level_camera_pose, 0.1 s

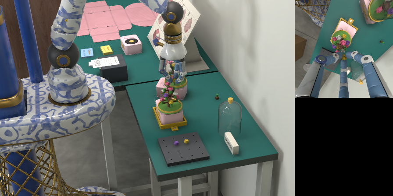R 49 869 1527, 0 100 1, 98 0 20, 12, tips 0 -13 147, 12 7 146, -13 7 147. Base. Camera 1053, -3 53 85, 100 5 0
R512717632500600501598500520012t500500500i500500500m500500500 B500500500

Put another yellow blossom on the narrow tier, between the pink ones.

R512718634500600501598500520000t500504498i496498498m504498498
